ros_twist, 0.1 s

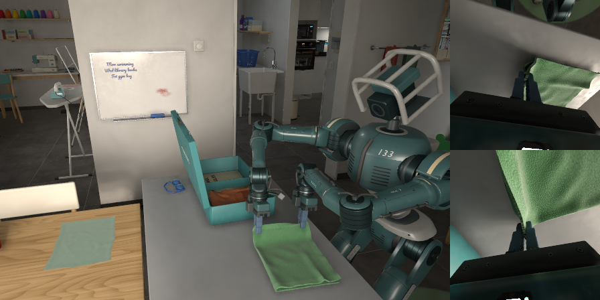R 483 -136 840, 7 15 -99, 19 97 16, 6. L 312 -95 839, 15 16 -98, 18 97 18, 6. Base. Camera 1034 718 1550, -41 -84 -36, -90 44 0

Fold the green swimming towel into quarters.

right_twist: {linear: {x: 0.018, y: 0.081, z: 0.092}, angular: {x: -0.23, y: 0.01, z: -0.02}}
right_gripper: {position: 0.004}
left_twist: {linear: {x: 0.012, y: 0.076, z: 0.098}, angular: {x: -0.16, y: 0.01, z: 0.00}}
left_gripper: {position: 0.005}
cmd_vel: {linear: {x: 0.000, y: 0.000}, angular: {z: 0.00}}
